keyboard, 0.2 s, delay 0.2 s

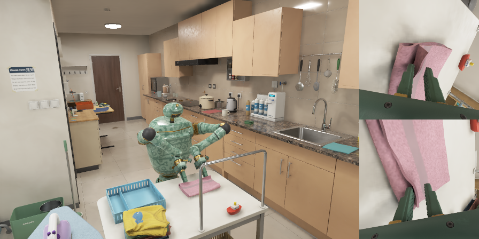R 14 780 1470, 29 72 -63, 31 -70 -65, 20. L 163 778 1539, 31 71 -63, 31 -70 -64, 19. Base. Camera 824, -1 22 97, 100 3 0

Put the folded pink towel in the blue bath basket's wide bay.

R> a4 r3 w10 i2 j1 x1 L> a5 r3 w10 i2 j1
